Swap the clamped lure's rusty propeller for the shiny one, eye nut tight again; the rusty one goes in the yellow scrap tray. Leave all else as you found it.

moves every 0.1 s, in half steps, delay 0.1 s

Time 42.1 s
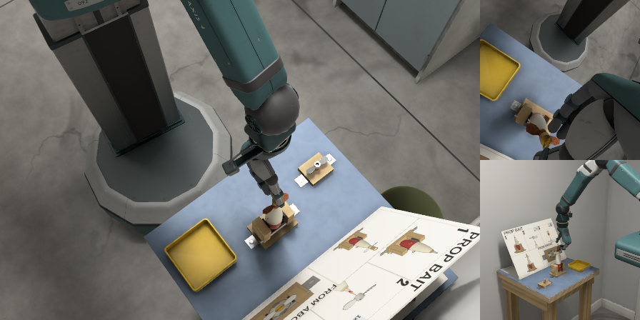C567 R509709323522580444471560574022t515508624i520544618m505545616e468585376

R523500506500592500500
R525502502500600500500
R526500497500604500500
R525500491500606500500
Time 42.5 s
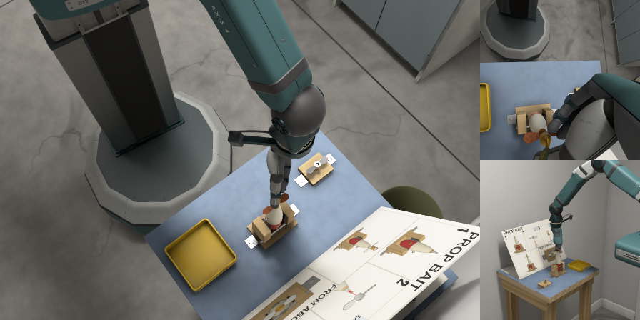C567 R513709324479580444528560575021t515508624i520543618m505545616e472589375

R524500485500608500500
R521500480500610500500
R516500477500612500500
R511500474500614500500
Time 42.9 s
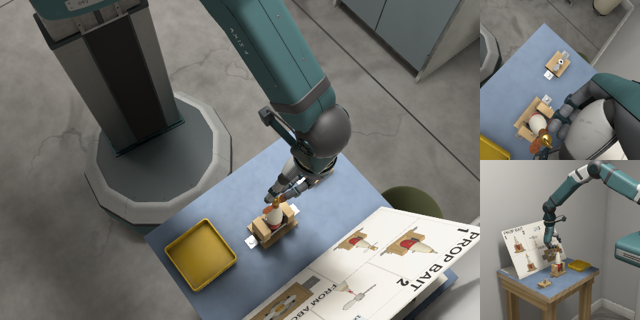C567 R516709321444580478574560530021t515508624i520543618m505545616e475597371

R505500471498616498500
R499500470498616498500
R493500471500616500500
R487502474500618500500
